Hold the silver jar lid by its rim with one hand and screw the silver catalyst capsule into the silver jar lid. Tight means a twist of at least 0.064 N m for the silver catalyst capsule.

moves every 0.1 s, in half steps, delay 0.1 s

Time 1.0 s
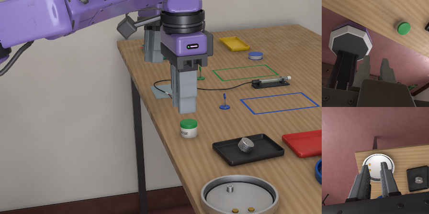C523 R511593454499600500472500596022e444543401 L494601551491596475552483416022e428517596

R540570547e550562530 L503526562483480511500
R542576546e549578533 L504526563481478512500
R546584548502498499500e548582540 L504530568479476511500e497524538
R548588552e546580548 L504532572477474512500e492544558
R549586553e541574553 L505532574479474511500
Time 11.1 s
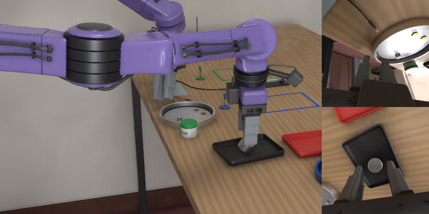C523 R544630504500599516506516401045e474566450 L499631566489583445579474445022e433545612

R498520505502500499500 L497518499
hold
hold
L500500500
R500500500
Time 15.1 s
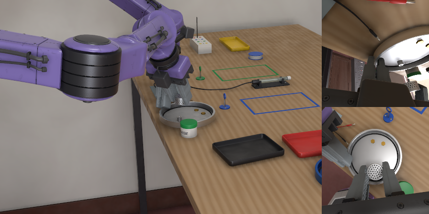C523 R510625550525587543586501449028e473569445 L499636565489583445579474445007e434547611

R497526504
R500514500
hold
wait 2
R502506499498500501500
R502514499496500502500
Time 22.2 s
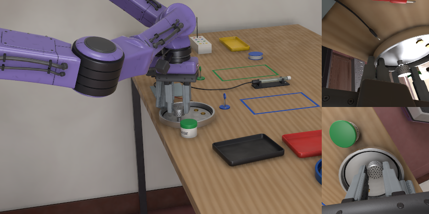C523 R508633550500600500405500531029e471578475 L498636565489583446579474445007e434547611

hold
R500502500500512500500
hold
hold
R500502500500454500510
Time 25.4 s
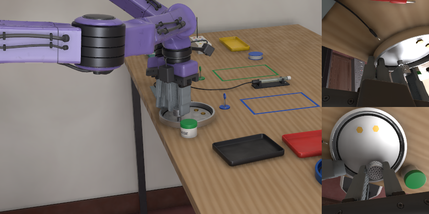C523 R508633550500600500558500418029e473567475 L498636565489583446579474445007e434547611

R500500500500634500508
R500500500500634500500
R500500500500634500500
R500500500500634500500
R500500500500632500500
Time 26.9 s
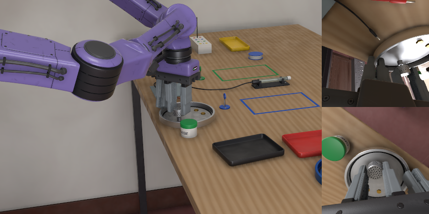C523 R509633550500600500417500556029e470580476 L498636565489583446579474445007e434547611

hold
R500500500500454500510
R500500500500406500508
R500500500500374500500
R500500500500368500500
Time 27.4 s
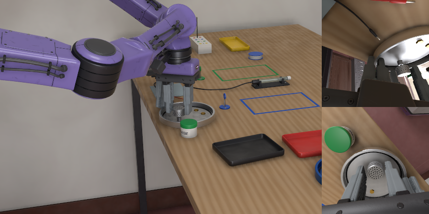C523 R508633550500600500403500525037e470579476 L498636565489583445579474445007e434547611

R500500500500366500500
R500498500500366500500
R500498500500366500500
R500498500501366502500e504486498
R500500500501366502500
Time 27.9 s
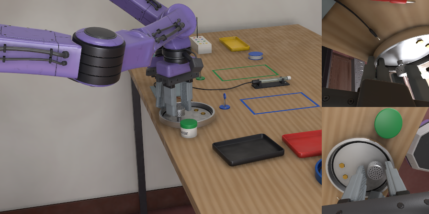C523 R509633550500600500429500429037e472573475 L498636565489583445579474445007e434547611

R500500500500368500500
R500500500502368499500
R500498500502366499500
R500500500500366500500
R500500500500366500500
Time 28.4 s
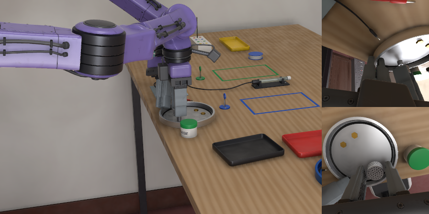C523 R509633550500600500525500403037e473570475 L498636565489583446579474445007e434547611

R498500501500366500500
R500498500500374500500
R500500500500414500500
R500500500500458500500
hold
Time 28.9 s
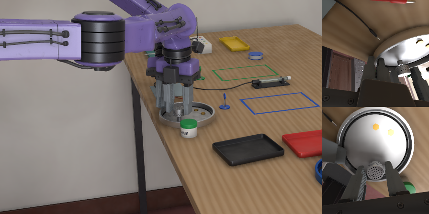C523 R509633550500600500591500459037e473565475 L498636565489583446579474445007e434547611

hold
hold
R500500500500546500491
R500500500500592500500
R500500500500626500500e497522499
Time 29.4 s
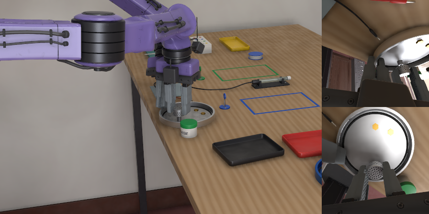C523 R508633550500600500585500448030e473565475 L498636565489583446579474445007e434547611

R500500500500632500497
R500500500500634500500
R500500500500634500496
R500500500500634500508
R500500500500634500500
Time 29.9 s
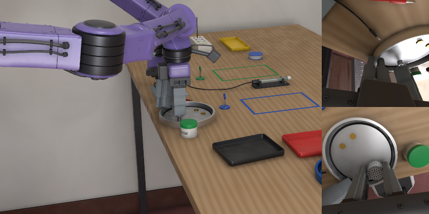C523 R508633550500600500499500400029e473570475 L498636565489583446579474445007e434547611

R500500500500634500500
R500500500500634500500
R500500500500634500500
R500500500500634500500e494526501
R500500500500634500500
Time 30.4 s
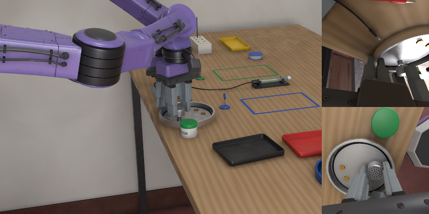C523 R509633550500600500413500451029e472574475 L498636565489583446579474445007e434547611

R500500500500634500500
R500500500500632500500
R500500500500626500500
R500500500500586500500
R499500498500544500500
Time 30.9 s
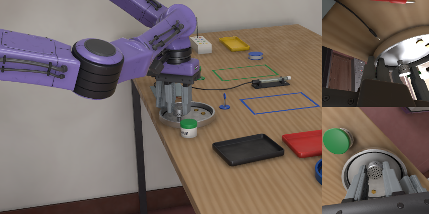C523 R509633550500600500412500548029e470579476 L498636565489583445579474445007e434547611

hold
hold
R500500500
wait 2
R500500500500452500510
R500500500500406500508
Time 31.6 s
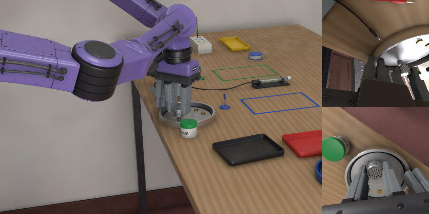C523 R509633550500600500418500557029e470580476 L498636565489583445579474445007e434547611

R500500500500374500500
R500498500500368500500
R500498500500366500500
R500498500501366502500
R500500500501366502500
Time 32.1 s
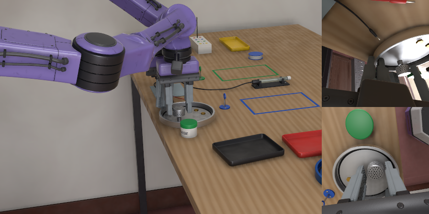C523 R509633550500600500403500474037e472575475 L498636565489583445579474445007e434547611

R500500500500368500500e503484496
R500500500502368499500
R500500500500366500500
R500500500500366500500
R500498500500366500500
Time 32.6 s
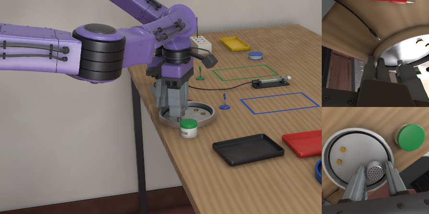C523 R509633550500600500474500404037e473571475 L498636565489583445579474445007e434547611

R500500500500366500500
R500498500500366500500
R498500501502366499500
R500500500503374501500
R500500500501414502500
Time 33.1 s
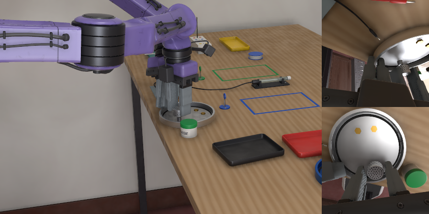C523 R508633550500600500571500429037e473566475 L498636565489583445579474445007e434547611

R500498500500458500500
hold
hold
hold
R500500500500546500491e500512500
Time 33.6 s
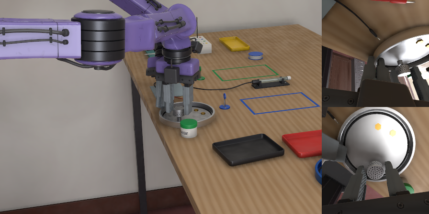C523 R509633550500600500592500461037e473565475 L498636565489583446579474445007e434547611

R500500500500592500500
R500502500500626500500
R500502500500634500497
R500502500500634500500
R500502500500634500496
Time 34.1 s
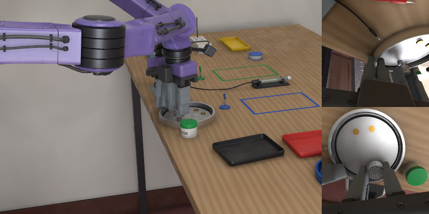C523 R508633550500600500549500413029e473568475 L498636565489583446579474445007e434547611

R500502500500634500508e496524500
R500502500500634500500
R500502500500634500500
R500502500500634500500
R500502500501634502500
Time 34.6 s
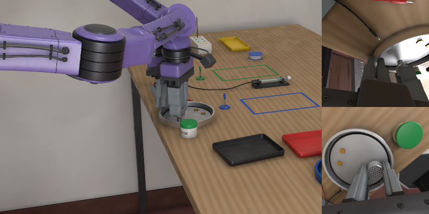C523 R508633550500600500449500414029e472572475 L498636565489583446579474445007e434547611

R500502500501634502500
R500502500500634500500
R500502500498634501500
R500502500498632501500e488528504
R500502500501626502500
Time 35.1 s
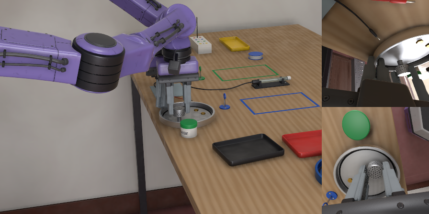C523 R508633550500600500400500501029e471576475 L498636565489583446579474445007e434547611

R500502500500588500500
hold
hold
hold
R500500500500500500500
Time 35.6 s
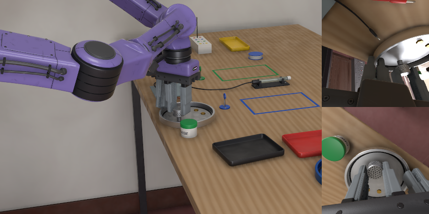C523 R508633550500600500417500556029e470580476 L498636565489583446579474445007e434547611

R500500500500492500510
R500500500500454500508
R500500500500410500500
R500500500500378500500
R500500500500368500500
R500500500501366502500
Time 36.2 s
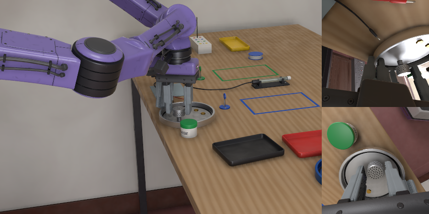C523 R509633550500600500401500515037e471578476 L498636565489583446579474445007e434547611

R500498500501366502500
R500500500500368500500
R500500500502368499500
R500500500502366499500
R500500500500366500500
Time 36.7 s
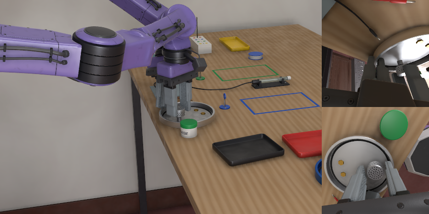C523 R508633550500600500437500422037e472572475 L498636565489583446579474445007e434547611

R500498500500366500500
R500498500500366500500
R500498500500366500500e502488499
R500500500500366500500
R500500500500368500500
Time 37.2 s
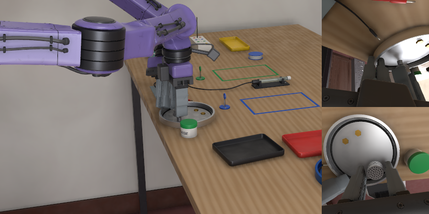C523 R508633550500600500536500407037e473568475 L498636565489583446579474445007e434547611

R500500500501374502500
R500500500501412502500
hold
hold
hold
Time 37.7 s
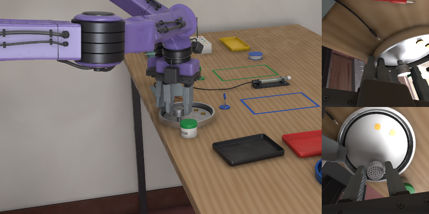C523 R508633550499600500592501460037e473565475 L498636565489583446579474445007e434547611

hold
R500500500500546500491
R500500500500592500500
R500500500499626498500
R500500500500634500497
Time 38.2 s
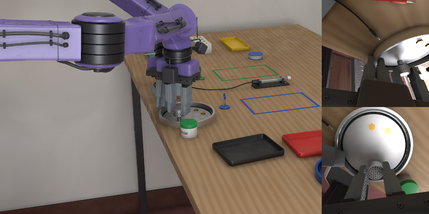C523 R508633550499600500580501440030e473566475 L498636565489583445579474445007e434547611

R500500500500634500500
R500500500500634500500e496524497
R500500500498634501496
R500500500498634501508
R500500500498634501500
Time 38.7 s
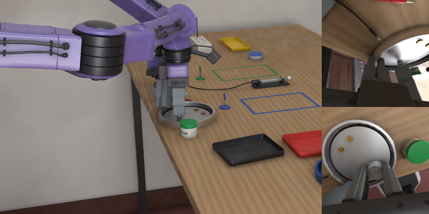C523 R509633550500600500499500400029e473570475 L498636565489583445579474445007e434547611

R500500500500634500500
R500500500500632500500
R500500500500632500500
R500500500498634501500
R500500500498634501500
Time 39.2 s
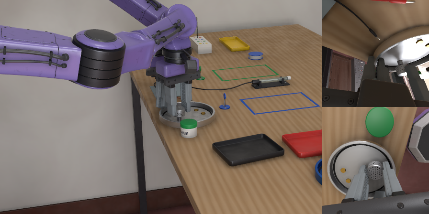C523 R509633550500600500409500460029e472575475 L498636565489583446579474445007e434547611

R500500500500634500500e491528505
R499500498500626500500
R499500498500588500500
hold
hold
